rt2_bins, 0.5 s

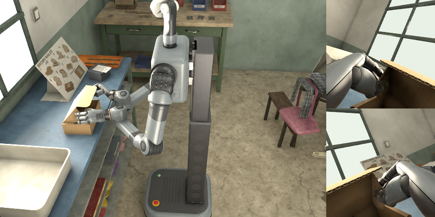R 545 -117 968, 92 27 -29, 38 -83 42, 0, tips 22 41 122, 25 63 128, 6 52 124, -14 58 120. L 537 88 970, 93 -23 -29, -34 -85 -41, 0, tips 22 -42 122, 25 -64 127, 6 -53 123, -14 -61 120. Base. Camera -42 1313 1981, 8 -79 -61, -100 -8 -2

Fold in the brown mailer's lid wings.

0 127 127 127 129 125 128 255 128 125 129 128 129 128 128 129 128 128 128 128 127 129 127 128 125 128 255 129 133 130 129 120 131 128 128 128 128 128 128 128 128 128
